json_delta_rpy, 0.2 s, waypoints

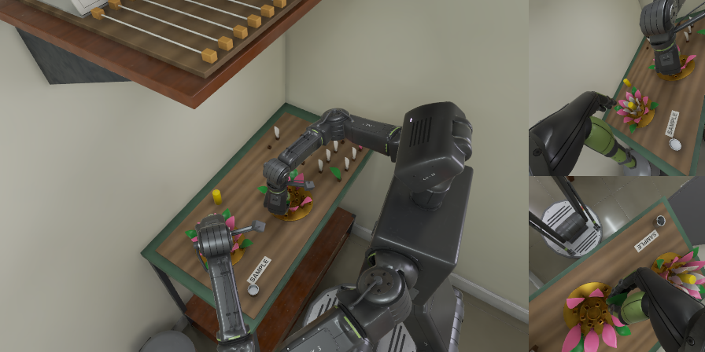R 407 -97 140, 8 -65 -76, -8 75 -66, 2, tips 15 35 124, 24 53 125, 6 52 125, -10 43 56, -22 42 51. L 461 203 310, 0 0 -100, -70 72 0, 96, tips 15 12 123, 21 -106 124, 4 -106 125, -13 -107 122, -28 -104 102. Base. Camera 112 573 1192, 30 -55 -78, -90 -44 -4

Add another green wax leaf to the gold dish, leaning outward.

{"right": {"position": {"x": 0.0, "y": 3.0, "z": -31.7}, "rotation": {"roll": 0.4, "pitch": -0.5, "yaw": 6.4}, "grip": 0.00, "thumb": {"thumb_x": 0.9, "thumb_y": 12.5, "thumb_z": -4.0}, "index": {"index_x": -1.3, "index_y": -5.2, "index_z": -2.1}, "middle": {"middle_x": -0.5, "middle_y": -7.3, "middle_z": -3.1}, "ring": {"ring_x": -0.1, "ring_y": -0.6, "ring_z": 0.2}, "little": {"little_x": 0.8, "little_y": -0.9, "little_z": 0.6}}, "left": {"position": {"x": -0.1, "y": -0.6, "z": 0.2}, "rotation": {"roll": 0.1, "pitch": 0.0, "yaw": 0.0}, "thumb": {"thumb_x": 0.0, "thumb_y": -0.1, "thumb_z": 0.0}}, "base": {"forward": 0.0, "left": -0.2, "turn_left": 0.0}}
